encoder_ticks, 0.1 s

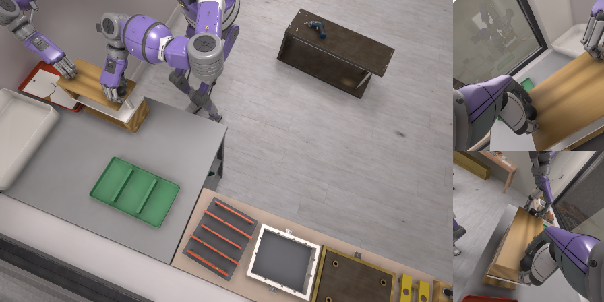R joints 113 34 -83 76 117 -73 -57, 552 -73 989, -1 0 -100, -9 100 0, 40, tips 15 19 124, 21 74 125, 4 74 125, -13 74 122. L joints 124 47 -96 126 56 -91 97, 486 140 989, -1 0 -100, -96 -29 1, 41, tips 15 -19 124, 21 -75 125, 4 -75 125, -13 -74 121. Torso joints 418. Base. Camera 621 741 1721, -28 -22 -94, -67 74 3
3339,2435,1101,2908,3376,1219,1398,40,15,19,124,21,74,125,4,74,125,-13,74,122,3453,2582,952,3486,2690,1017,3152,41,15,-19,124,21,-75,125,4,-75,125,-13,-74,121,418,0,0,2048

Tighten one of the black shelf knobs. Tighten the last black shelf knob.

3340,2432,1105,2902,3380,1207,1376,20,15,30,124,21,65,125,4,63,125,-13,65,122,3457,2576,949,3487,2688,1002,3176,21,15,-30,124,21,-63,125,4,-64,125,-13,-65,121,418,0,0,2048
